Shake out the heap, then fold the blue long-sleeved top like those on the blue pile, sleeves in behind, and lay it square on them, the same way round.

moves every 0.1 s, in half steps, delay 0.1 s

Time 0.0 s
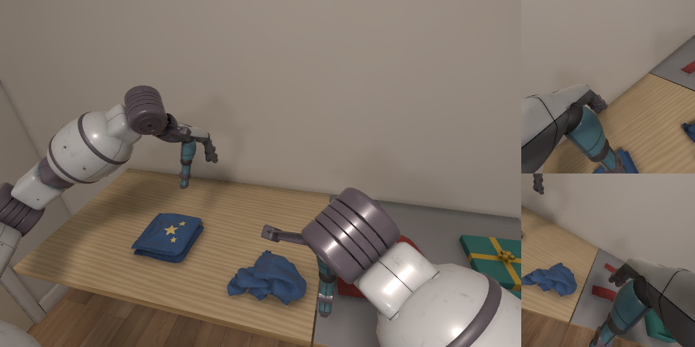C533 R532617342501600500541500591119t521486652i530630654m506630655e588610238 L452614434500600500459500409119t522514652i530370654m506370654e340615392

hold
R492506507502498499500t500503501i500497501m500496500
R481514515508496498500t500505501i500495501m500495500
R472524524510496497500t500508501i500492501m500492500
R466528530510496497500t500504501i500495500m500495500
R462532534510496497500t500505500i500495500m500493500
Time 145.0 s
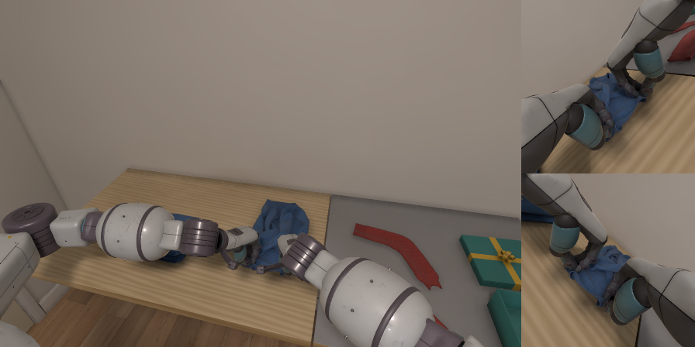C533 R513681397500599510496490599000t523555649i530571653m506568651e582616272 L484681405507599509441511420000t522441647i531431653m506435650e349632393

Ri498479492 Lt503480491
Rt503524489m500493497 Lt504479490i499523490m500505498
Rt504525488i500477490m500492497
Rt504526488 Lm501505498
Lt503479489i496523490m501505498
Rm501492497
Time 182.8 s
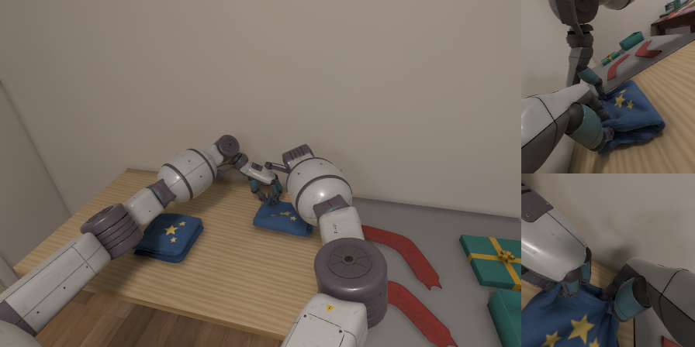C533 R529674464495599488541513590000t516555650i531567654m506572655e535609333 L501675470516599497403516518000t522447650i527426654m505430653e400633392

R506504506t508521491i498483492m500488494 L497504504501498502500t502481493i502520493m501507497
R504500507t506505498i498494497m500494497 L495502503t502484494i502518494m501506498
R502498508t504490502i498505500m500501499 Lt501490496i502514495m501504498
R504500507t505491503i497503500m501498499 Lt499501500i501507498m500501499
R506500506t505488503i498506501m500502500 L496500502t498512502i501498499m500495500
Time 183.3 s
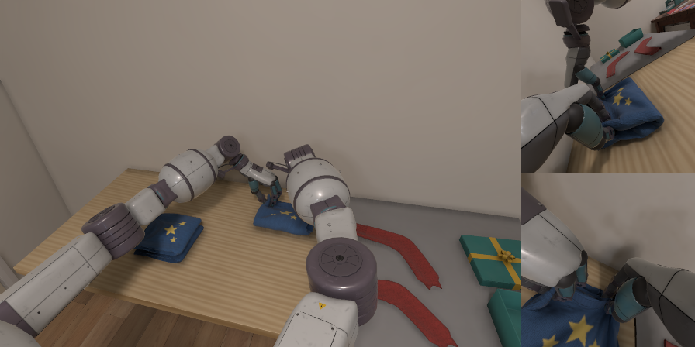C533 R530676466494599487541514590000t518552651i531568654m506571655e532611335 L500676470514599498403514517000t524448651i529426655m506429654e401633392

R503500505i498504500 Lt497510503i500499500m500497501
R501500506t501493500i500506500m500505500 L497498499t498513502i500494500m500494501
R501500506t499500500i501500500m500501500 L497498499t499505501i500497501m500498501
R500500504t499499499i501503500m500503500 L496498502t500505500i500495500m500495500
R500500504i500501500 L498500501t501500500i500499500m500499500
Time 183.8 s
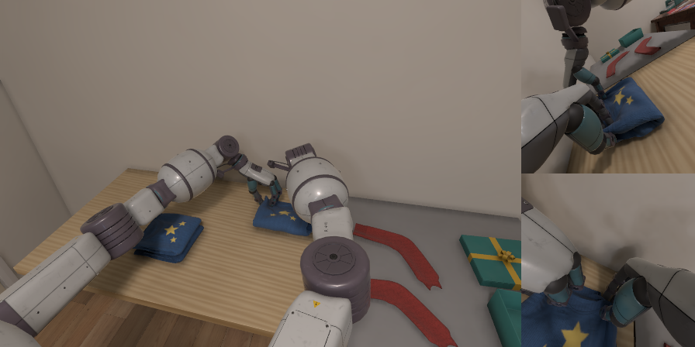C533 R531675468494599487541514590015t522540654i530575655m506574654e529611336 L499676471514599498403514517018t521462653i530423655m506423655e400633392

R502498504t499496500i500505500m500506500 L498498501t500503500i500497500m500496500
R501496502t500499500i500501500m500502500 L496496500t500501500i500499500m500499500
R500488500500494500500t500496500i500504500m500504500 L496488502500494504500t500504500i500496500m500496500
R499478498502490499500t500499500i500501500m500501500 L496478502501488506500t500501500i500499500m500499500
R501464497504488500500t500495500i500505500m500504500 L496464502500486504500t500504500i500496500m500496500
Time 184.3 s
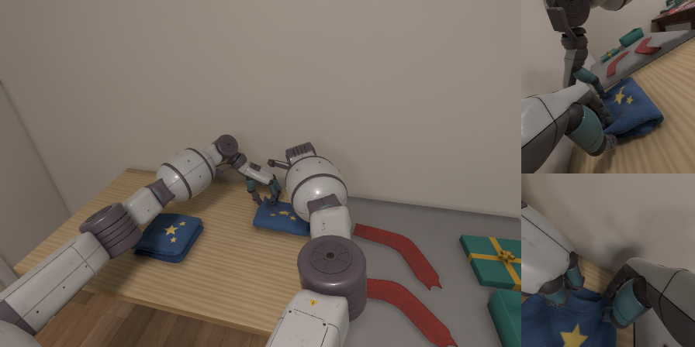C533 R531674469495599487539514591020t522538653i530578655m506578655e528611337 L498675471513599498402513516024t521464653i530420655m506420655e399632392

R502458499504488500500t500499500i500501500m500501500 L494458501500484504500t500501500i500499500m500499500e472478511
R500462500502488499500t500496500i500504500m500504500 L496462502501484506500t500504500i500496500m500496500
R500472500502488499500t500499500i500501500m500501500 L495468503501484506500t500501500i500499500m500499500
R500486500503488501500t500495500i500505500m500504500 L495480503498480505500t500504500i500496500m500496500
R500496500503490501500t500499500i500501500m500501500 L496488505497474504500t500501500i500499500m500499500
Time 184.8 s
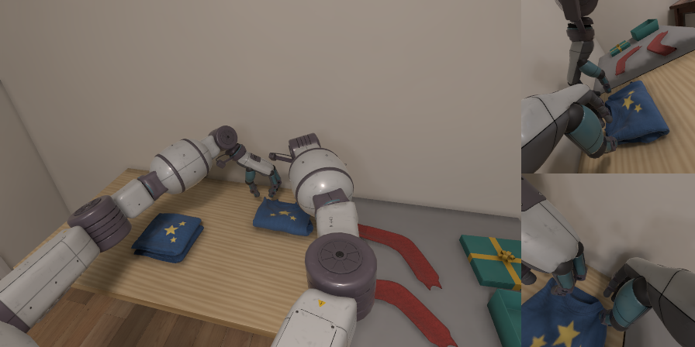C533 R531665468497599490529511595028t521534653i530582655m506583655e531608335 L497665472507600500400507501032t521468653i530416655m506416655e392627394

R499502498502490499500t500496500i500504500m500504500 L496492505497470504500t500504500i500496500m500496500
R497500499502490499500t500499500i500501500m500501500e508498493 L494492506499470503500t500501500i500499500m500500499
R496500497503490501500t500495500i500504500m500504500 L496492505499470503500t500504500i500497500m500497500
R498500496503488501500t500499500i500501500m500501500 L495492507497470504500t501501500i500499500m500499500
R498500496502488499500t500496500i500504500m500504500 L497492506498470505500t501504500i500496500m500496500
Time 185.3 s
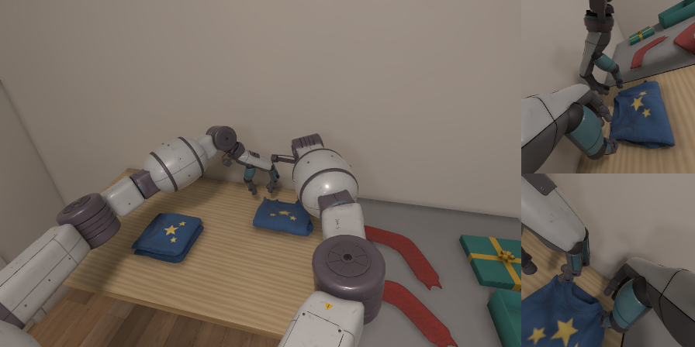C533 R531665468498600492519509598036t521530653i530586655m506586655e534608333 L495663473503600500403503474038t521471653i530412655m506413654e385626395

R498500496502490499500t500499500i500501500m500501500 L497496506500470504500t500501500i500499500m500499500e484480504
R496500497501490502500t500495500i500504500m500504500 L495496507500470504500t500504500i500497500m500496500
R495500498501490502500t500499500i500501500m500501500 L495496507497470504500t500501500i500499500m500499500
R495500498502490499500t500496500i500504500m500504500 L498496505497470504500t500504500i500496500m500496500
R498502496502490499500t500499500i500501500m500501500 L498498505498470505500t500501500i500499500m500499500
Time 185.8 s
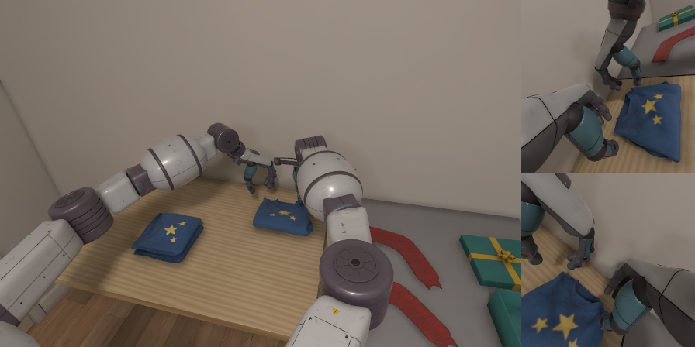C533 R530665467499600493509507599044t521526653i530590655m506590655e536609332 L494661475499600498415499448046t521475653i530409655m506409655e382622396

R498500496503490501500t500496500i500504500m500504500 L497498504500470504500t500504500i500497500m500496500
R498500496503490501500t501493500i500506500m500507500 L499498503500472504500t500507500i500494500m500494500
Rt501492500i500507500m500507500 L497498504499484503500m500494500
hold
hold
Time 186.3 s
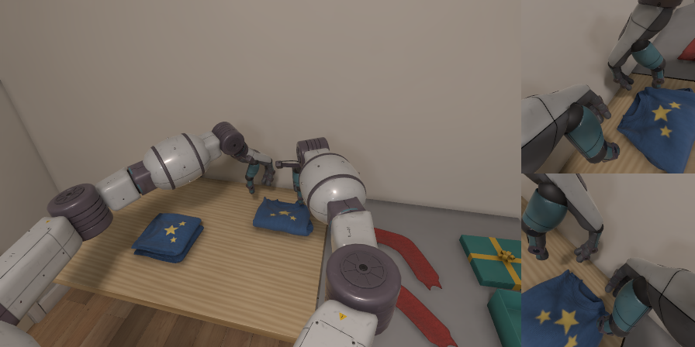C533 R529665467500600495501505600058t521519653i530597655m505597655e538610330 L493660476497600496430495429059t521481653i530402655m506402655e383619396

Rt500499500 L500502500500500500500
hold
R498502501
R497508506
R494516510
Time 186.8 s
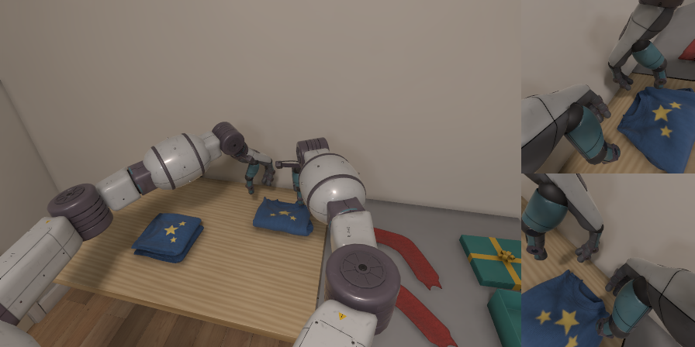C533 R529665467500600495501505600062t522516653i530599655m505599655e538610330 L493661476497600496430495429061t521483653i530401655m506401655e383619396

R495522512
R497526511
R498528505e494508506
R500530500
R500530500
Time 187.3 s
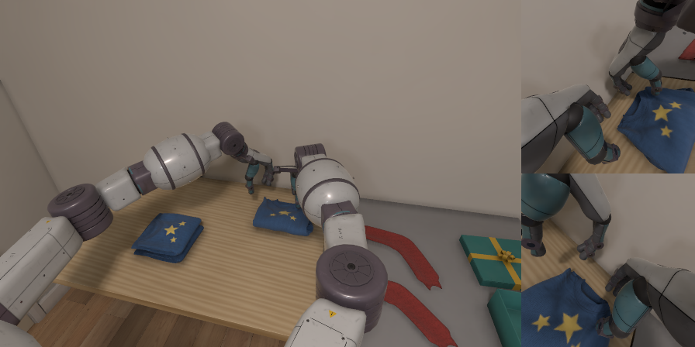C533 R528672469500600495501505600062t522516653i530599655m505599655e535613333 L493661476497600496430495429061t521483653i530401655m506401655e383620396

R500532500
R500530500
R500526500
R500518500
R500516500
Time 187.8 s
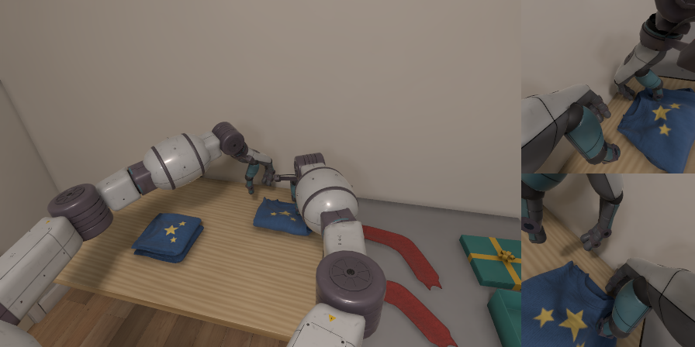C533 R528679469500600495501505600063t522516653i530599655m505599655e535617333 L493661476497600496430495429061t521483653i530401655m506401655e383620396

R500514500
R500516500t500501500
hold
hold
Rt500501501
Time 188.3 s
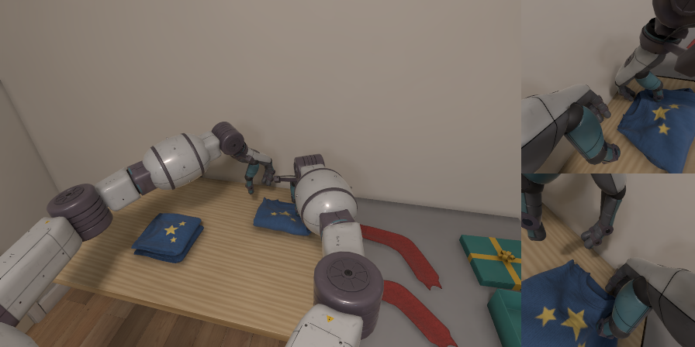C533 R528680469500600494501506600063t521516653i530599655m505599655e534618333 L493660476497600496430495429061t521483653i530401655m506401655e383620396

hold
Rt500502501
R503514501
hold
Rt501501500
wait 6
Rt501501500
Rt501501499
hold
Rt500503500i500498500m500498500
R502514499504500500500t500504501i500497500
R501514497t500511500i500493499m500496499
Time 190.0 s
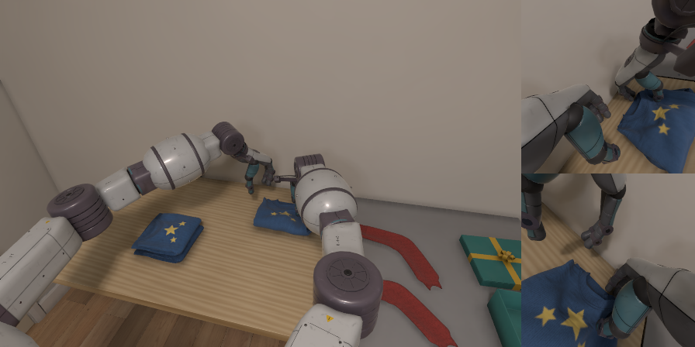C533 R528680469500600494501506600062t521516653i530598655m505598655e534618333 L493660476497600496430495429061t521483653i530401655m506401655e383620396

R502514495t502523497i499487498m500493498
R503516496t501500500i499500500m500499500
R501516497i500501501m500498501
R501516497t500506499i500496500m500498500
R502516495t501520497i500485498m500492499
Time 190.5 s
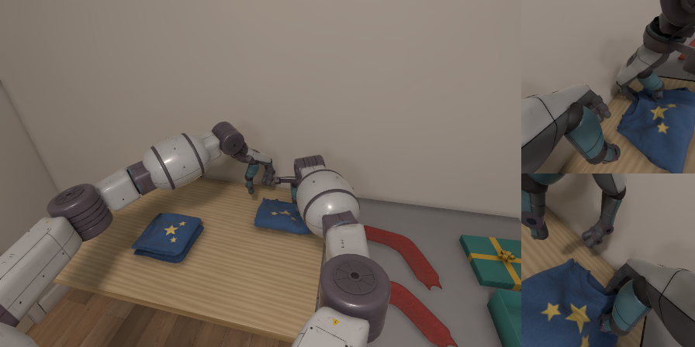C533 R528680468500600495501505600049t521525652i530593655m505594655e537618332 L493661476497600496430495429061t521483653i530401655m506401655e383620396

R502516495t503531492i500478495m501489497
R503516496500500500500t503533491i500480495m501489497
R501516497t503523493i500486496m500490498
R501512497t501509499i500493499
R500512496t501503501i500495500m500497501
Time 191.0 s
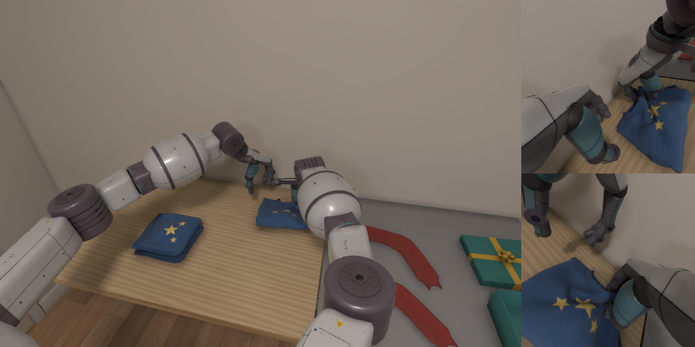C533 R528680466500600495501505600007t523550648i530575652m506580651e538618330 L493661476497600496430495429061t521483653i530401655m506401655e383620396

R500512496t500499501i500496500
R502514495498498501500t500497501i500496499m500500501
R501514493t500494502i500499500m500500501e504496498
R501514493497500499500t499487505i500505502m500501502e504496495
R501514493t499490504i500503501m500503501
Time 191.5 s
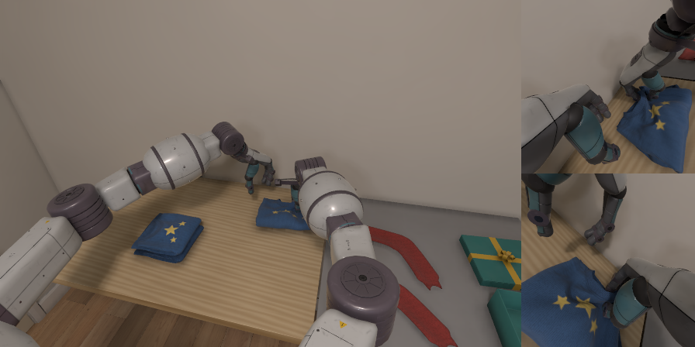C533 R528680465500600495500505600009t522548649i530576653m506579653e540617329 L493660476497600496430495429061t521483653i530401655m506401655e383619396

R501516493t500498502i500498500m500499500
R502516495t501508498i500490497m500495498
R502516495t502517494i499484495m500492497
R502516495498500501500t503524490i499480493m500490497
R502516495t503525489i499481492m500491497
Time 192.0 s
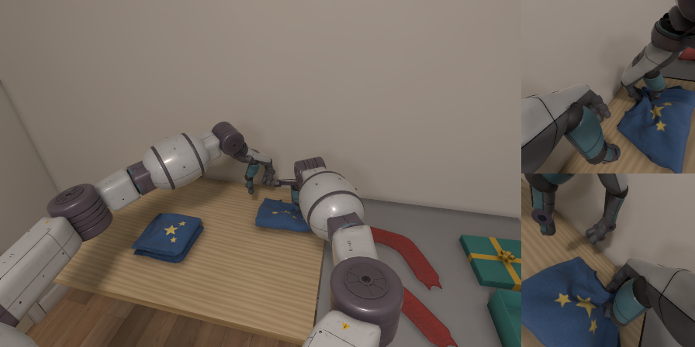C533 R528680464500600494501506600004t522550650i530573653m506575652e541617329 L493660476497600496430495429061t521483653i530401655m506401655e383620396

R502516495497500499500t504525489i500480492
R502516495t504525489i500479492m501493497
R501516493t504526488m501492497
R501516493i499478491
R501518493i499477491m500491497
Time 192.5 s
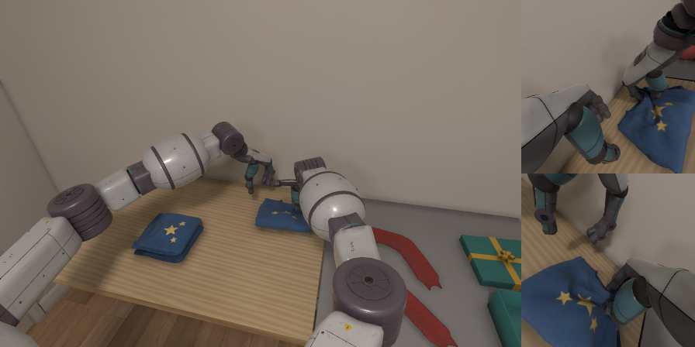C533 R528680463500600493501507600001t522552650i530574654m506573652e542616328 L493660476497600496430495429061t521483653i530401655m506401655e383620396

R501518493t504526488i500476491
Rt504526488
Rt504527488m501491497
Ri497476490
Rt503527488
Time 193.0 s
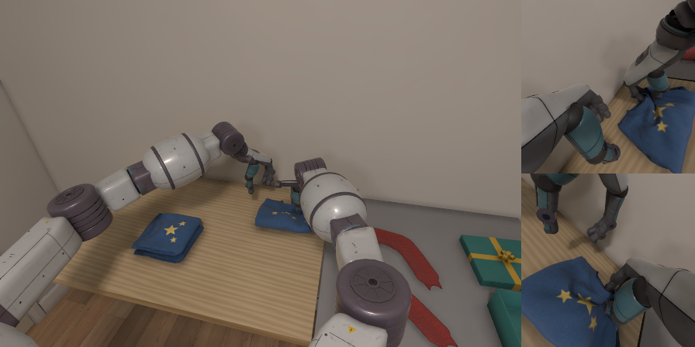C533 R528680462500600494501506600000t523553650i533574654m506571653e543616327 L493660476497600496430495429061t521483653i530401655m506401655e383620396

Rt503527487i497475490m500491496
hold
Rt504527487
Rt504528487i496475489
Ri496475489m501491496
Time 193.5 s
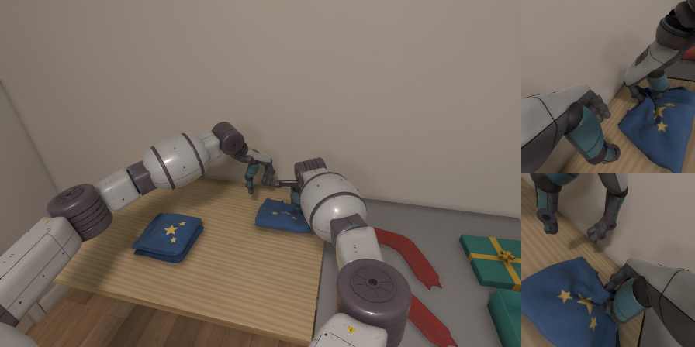C533 R528680462500600494501506600000t522553650i533573655m506570653e543616327 L493660476497600496430495429061t521483653i530401655m506401655e383620396

R502518499
Ri500474489
hold
hold
hold
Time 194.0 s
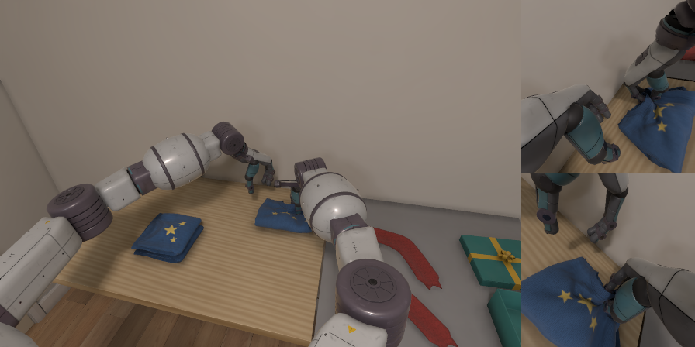C533 R528680462500600493501507600000t522554650i533573655m506569652e543616327 L493660476497600496430495429061t521483653i530401655m506401655e383620396

R502516499 L513510502
R502512499 L523516501500498500500
R503510501i496474489 L532522501t500501500i500499500m500499500e528498496
R502508499 L532522501500496500500
L531522499
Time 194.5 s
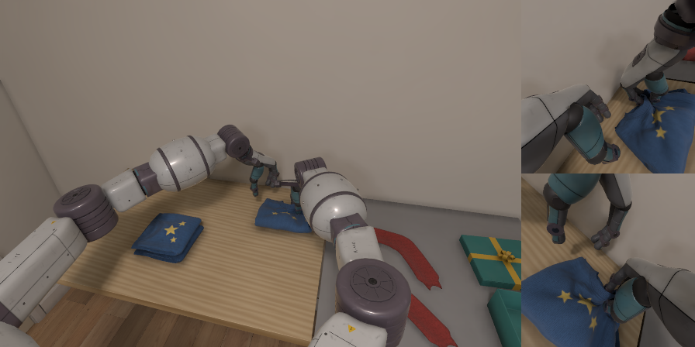C533 R528680462500600493501507600000t522554650i535572655m506569652e543616327 L498663476497600496431495428062t521483653i530401655m506401655e386620396

Rt504528486 L527528499t500501500i500499500
R500508500 L522526499501498502500
L516526500
L509528500500498500500
Rm500491496 L504530500
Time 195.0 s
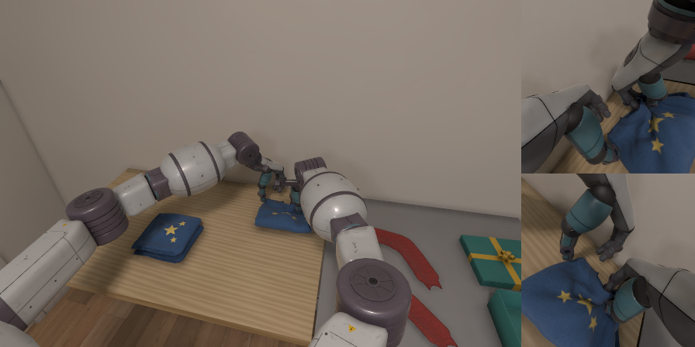C533 R528680462500600493501507600000t522554650i536572655m506569652e543616327 L504670475496600496433494426064t521484653i530400655m506400655e393622394

L501530502
L503528501
L503526501
L503526501
L500524500
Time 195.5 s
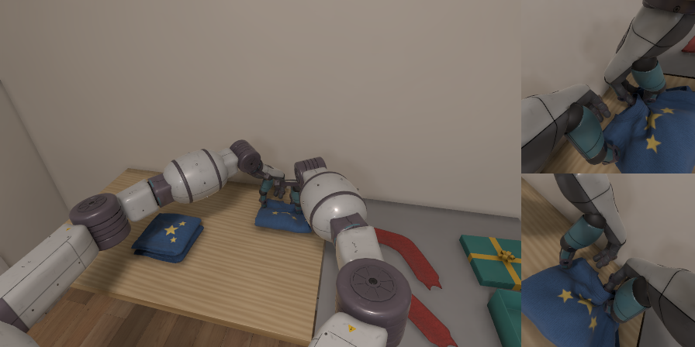C533 R528680462500600493501507600000t522554650i536571655m506568652e543616327 L504677475496600496433495426064t521484653i530400655m506400655e394626394

L500520500
L499514503
L501512502
Lt501500500
L498512501
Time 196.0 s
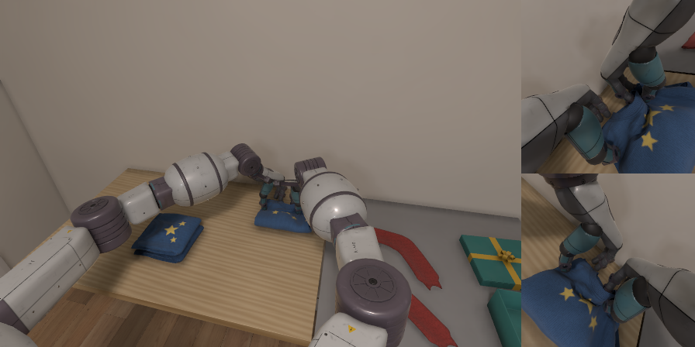C533 R528680462500600493501507600000t522554650i536571655m506568652e543616327 L505680475496600496433494426064t521485653i530400655m506400655e394628394

hold
hold
hold
hold
hold
hold
hold
hold
hold
Lt501500500
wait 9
Li499500500
Lt502500501
hold
hold
hold
hold
Li500501500
Lt501501500
Li501501500
hold
hold
L501512502
Lt501501500
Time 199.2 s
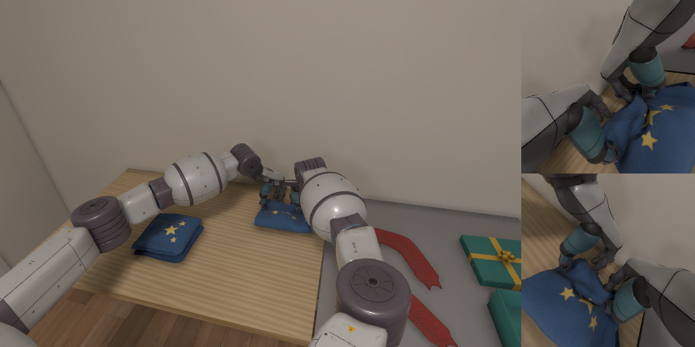C533 R528680462500600493501507600000t522554650i536571655m506568652e543616327 L504680475496600496433494426064t522484654i530400655m506400655e394628394

hold
hold
Lm500499500
Li500499500
Lt501500500
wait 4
L497512499502500499500t501499500i500500499m501500500
L496512497t500496500i500503500m500504500
L496512497t500496500m500502500
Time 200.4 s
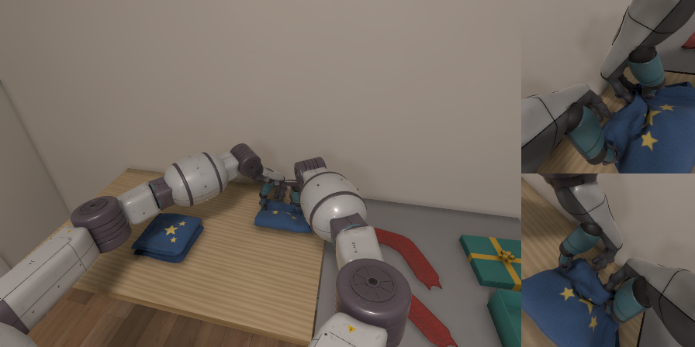C533 R528680462500600493501507600000t522554650i536571655m506568652e543616327 L504680475496600496433495426064t521484653i530400654m506399654e394628394

L496512497t501486499i500509500m500505499
L496512497t502474496i500517498m500509498
L496512497500500500500t503461490i500525495m500514497
L497512499t503465490i500522495m500514498e489498501
L497510499t502480494m500511498
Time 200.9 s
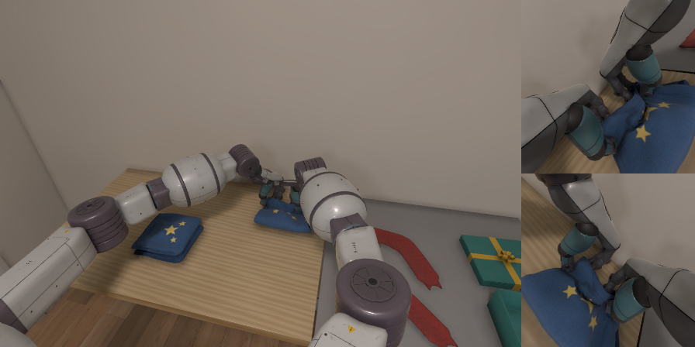C533 R528680462500600493501507600000t522554650i536571655m506568652e543616327 L503680474496600496433494426027t522461650i530418653m506410653e392628394

L497506499t500495500i500506499m500507500
L496506497t500499501i499505500m500503501
L496506497498500501500t500504502i499502500m500500501
L496508497t499512504i500497501m500498501
L496508497t498517505i500493502m500496502
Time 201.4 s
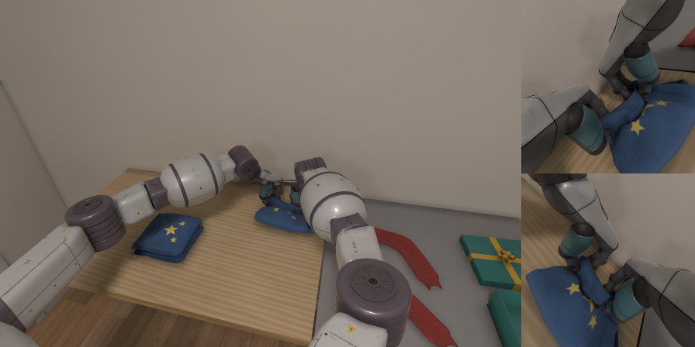C533 R528680462500600493501507600000t522554650i536571655m506568652e543616327 L502680473496600496433494426008t523450648i529423652m506420653e390628394

L496508497i501495502m500499502
L495510496t499515504i500497502m500500501
L495512496498500501500t499507503
L496512497t500504502
L496512497t501492499i500507498m500504499
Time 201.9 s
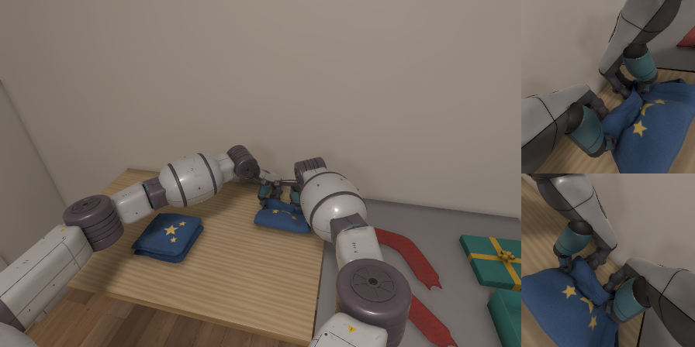C533 R528680462500600493501507600000t522554650i536571655m506568652e543616327 L502680472496600495433494426025t521463652i530417655m506418655e389627395

L496514497t502481494i500515495m500508497
L495514498t503471489i500521493m500512496
L495512498498500501500t504470487i500519493m501511496
L496510497t503474489i499516494
L496510497t503474489i499517494m501507498
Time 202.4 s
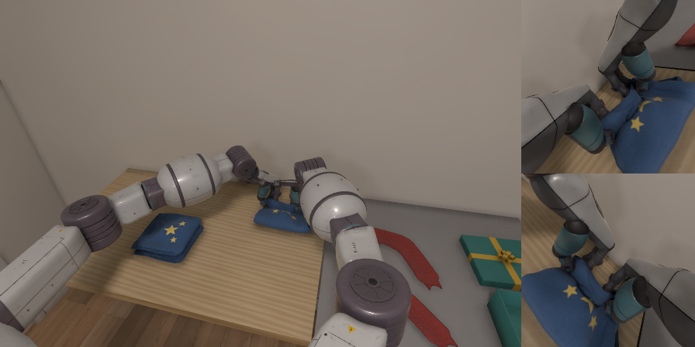C533 R528680462500600493501507600000t522554650i536571655m506568652e543616327 L500680471495600494433493426005t522451650i530427652m506426652e388628395

L496510497i499518494m500508498
L496510497t504473488i500520493m500509497
L496510497499500503500m500510497
L494510497t504472487i499521492
Lt503471487
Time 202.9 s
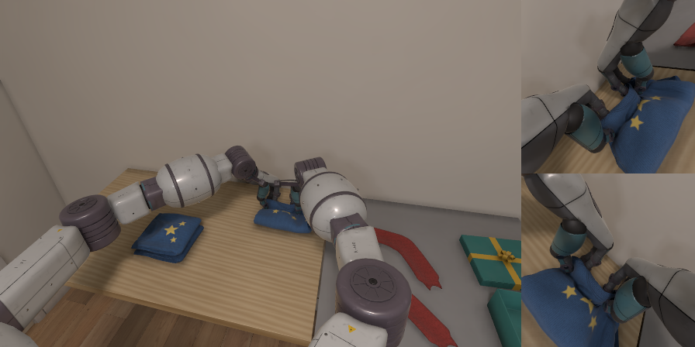C533 R528680462500600493501507600000t522554650i536571655m506568652e543616327 L500680470495600494433492426004t523451650i531427653m506427652e387628395

L495512498m500510496
L497512499i499522491
Lt504470486
Lm501510496
hold
hold
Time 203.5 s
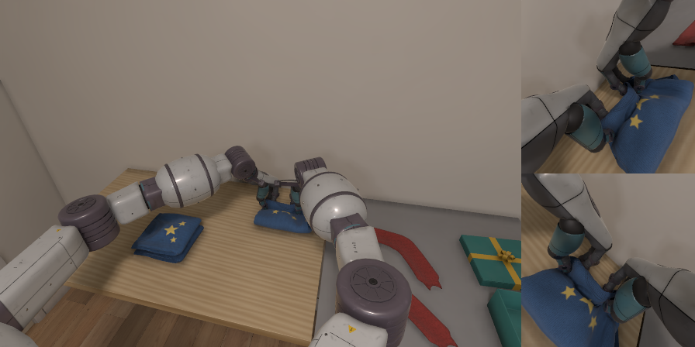C533 R528680462500600493501507600000t522554650i536571655m506568652e543616327 L499680469495600494433492426003t522451651i528427653m506428653e386628395

R500504500 L498504501
R500496500 L497498499
R501490497 L497492499
R500484496 L498482496
R499478494498500501500 L499476494
R499476494 L499474494
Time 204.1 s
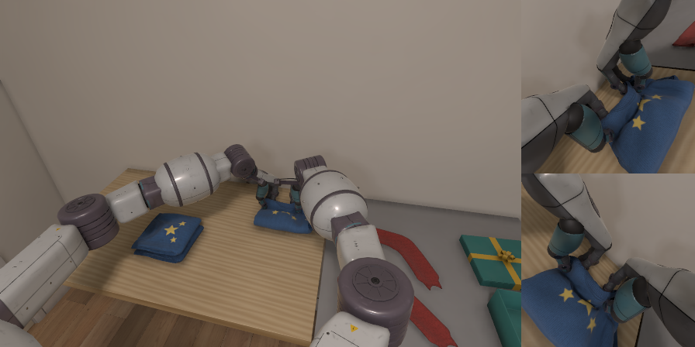C533 R528678461500600493501507600000t522555650i536571655m506568652e544615326 L499678469494600494433492426003t522451651i528427653m506428653e385627395

R500476496 L498476496
R500478496 L498476496e496482502
R498478496 L498476496e496482502
R498480496 L498476496e499484503
R498482496 L498482496
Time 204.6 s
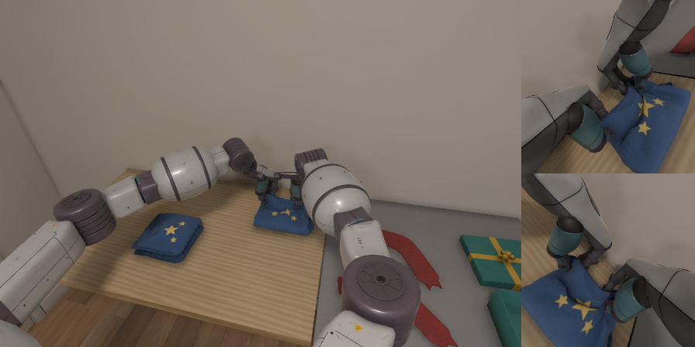C533 R527671460500600492501508600000t522555650i536571655m506568652e545612325 L499671468494600494433492426003t522451651i528427653m506428653e384623396

R499486498e501486497 L499486498
hold
R500498500
hold
L500500500
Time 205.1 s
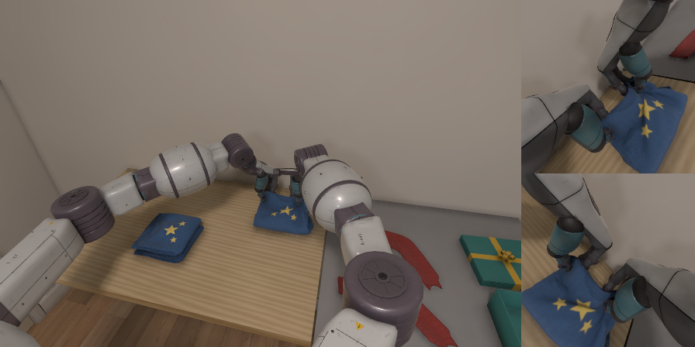C533 R527668459500600492501508600000t522555650i536571655m506568652e545609325 L498668467494600494433492426003t522451651i528427653m506429653e384621396

hold
hold
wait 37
R500492496 L498492496
R498484492 L498484492
R496478489 L498478488
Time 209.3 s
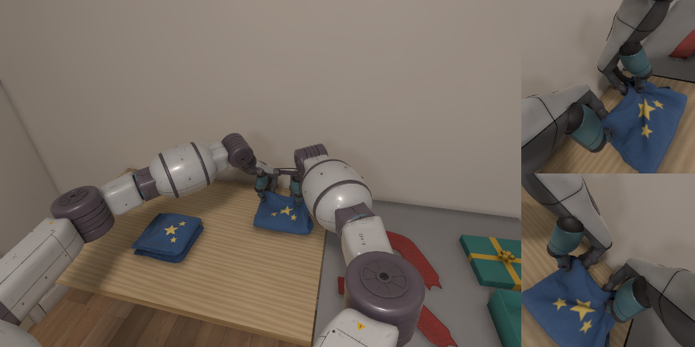C533 R527667459500600492501508600000t522555650i536571655m506568652e545609325 L498667467494600494433491426003t522451651i528427653m506429653e383621396

R496476484 L497476486
R498476483 L496474484
R496476484 L496474484
R496476484 L496476484
R495476482 L495478482
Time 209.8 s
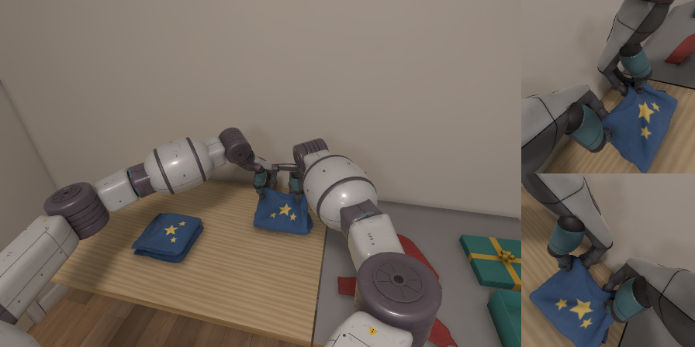C533 R526661455500600492501508600000t522555650i536571655m506568652e549606321 L497660463494600494433492426003t522451651i528427653m506429653e381619396

R495478482 L494478481
R494478481e512480484 L494478481498500501500
R496480480 L496480480
R495480478 L496480480
R495482478 L495482478
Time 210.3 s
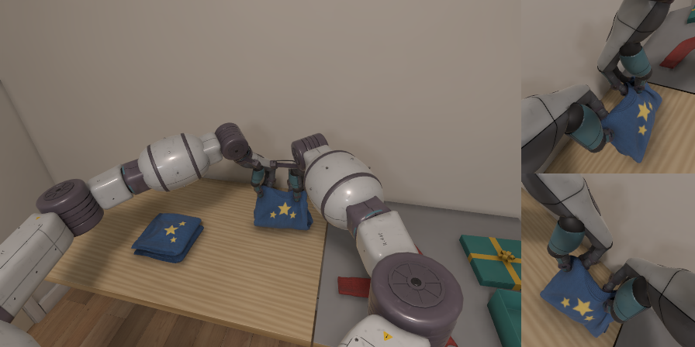C533 R525655450500600492501508600000t522555650i536571655m506568652e552602317 L496655457494600494433491426003t522451651i528427653m506429653e377616396

R494482481 L494482481
R495484482 L495484482
R496488484 L496488484e488488499
hold
R499498498 L499498498
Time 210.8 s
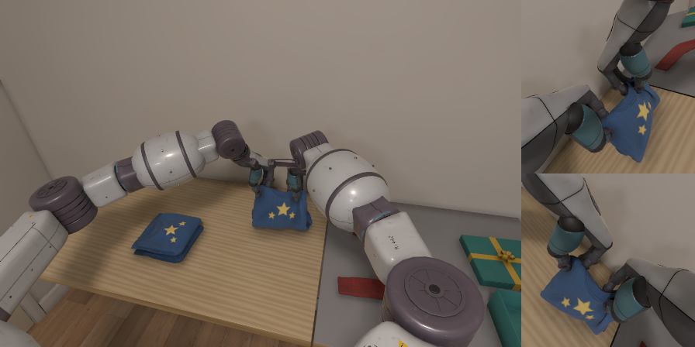C533 R523651445500600492501508600000t522555650i536571655m506568652e556599313 L495651452494600494433491426003t522451651i528427653m506429653e374614396

hold
hold
hold
hold
hold
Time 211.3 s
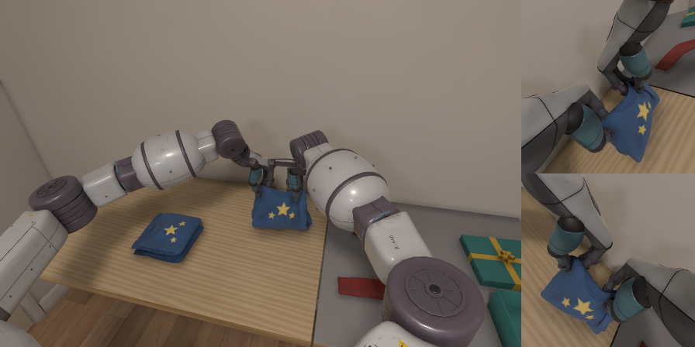C533 R523651445500600492501508600000t522555650i536571655m506568652e556599313 L495651452494600494433491426003t522451651i528427653m506429653e374613396

hold
hold
hold
hold
hold
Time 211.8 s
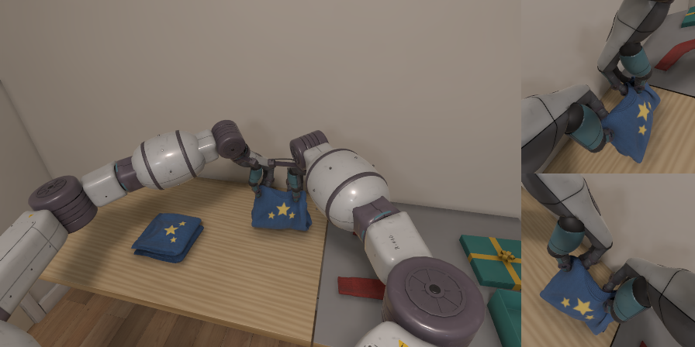C533 R523651445500600492501508600000t522555650i536571655m506568652e556599313 L495651452494600494433491426003t522451651i528427653m506429653e374613396

hold
hold
hold
hold
hold
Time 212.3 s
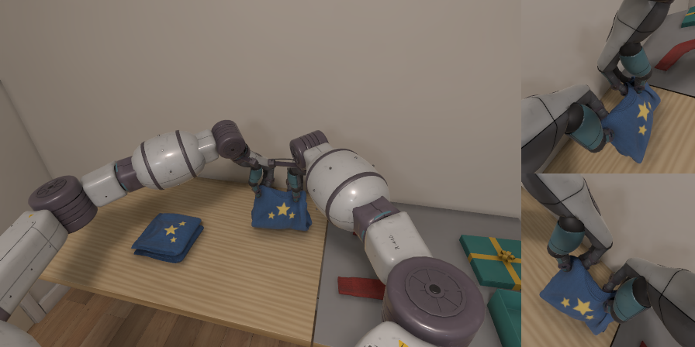C533 R523651445500600492501508600000t522555650i536571655m506568652e556599313 L495651452494600494433491426003t522451651i528427653m506429653e374613396

Li501522491
hold
Lt504469486
hold
hold
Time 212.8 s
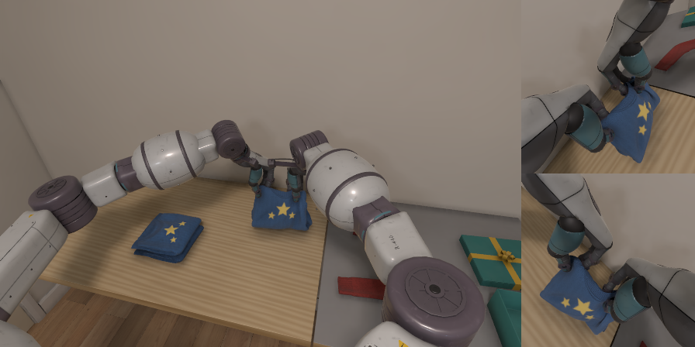C533 R523651445500600492501508600000t522555650i536571655m506568652e556599313 L495651452494600494433491426003t522451651i529427653m506428653e374613396

Li500523491m500510496
R499496498 L499496498
R495490496 L497490495
R493482492500498500500 L493482490500498500500t505468485
R490474490500496500500 L488476486m501510495
R489472488500496500500 L485472485500496500500
R487472489500494500500e502482495 L485472485500494500500
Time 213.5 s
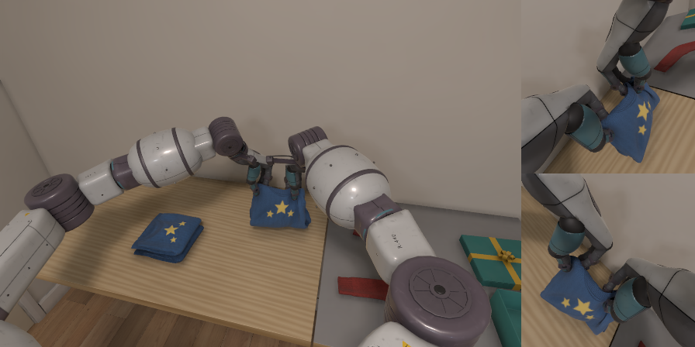C533 R521647443500600492499508600000t522555650i536571655m506568652e556598312 L493647450494600494434491425003t521452651i527427654m505429653e372612396

R485474490500494500500 L484472484500494500500m501510496e481484499
R484474491500494500500 L482474483500494500500
R483472489500492500500 L481472481500492500500
R482482487498492501500 L481482481498492501500t505467485i502523490
R482486492498492501500 L482484483498492501500
